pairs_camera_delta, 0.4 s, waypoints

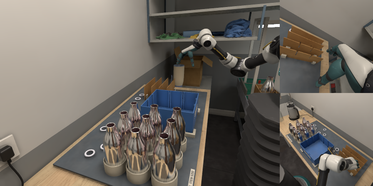R 324 -209 1196, -1 91 41, -76 -28 59, 96, tips 15 -12 123, 21 106 124, 4 106 125, -13 107 122, -28 104 102. Base. Camera 1409, -5 -93 -36

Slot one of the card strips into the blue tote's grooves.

position x=+1 y=+0 z=+1 rotation rx=+0.0 ry=+0.0 rz=+0.0 | base forward=-20 left=-22 turn_left=+3.3
